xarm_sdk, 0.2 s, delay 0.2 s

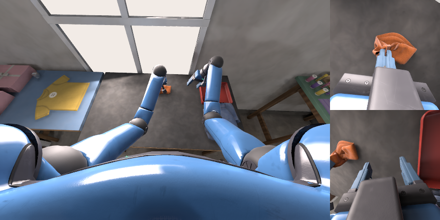R 633 -207 99, 12 33 -94, -3 -94 -34, 70. L 639 45 80, 35 8 -93, 21 -98 0, 4. Base. Head 0 62. Camera 95 0 722, 47 0 -88, 0 -100 0
right.set_servo_cartesian([633.5, -206.9, 99.4, -160.3, -6.1, -3.9])
right.set_gripper_position(631)
left.set_servo_cartesian([639.3, 45.0, 80.1, 179.9, -21.0, 12.4])
left.set_gripper_position(33)
base.move(0.0, 0.0, 0.0)
head.move(-0.1, 62.0)

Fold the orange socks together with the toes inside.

right.set_servo_cartesian([631.0, -231.5, 101.6, -159.8, -5.5, -4.1])
left.set_servo_cartesian([645.6, 12.5, 77.8, 193.3, -20.4, 3.5])
left.set_gripper_position(0)
base.move(0.0, -0.1, 0.0)
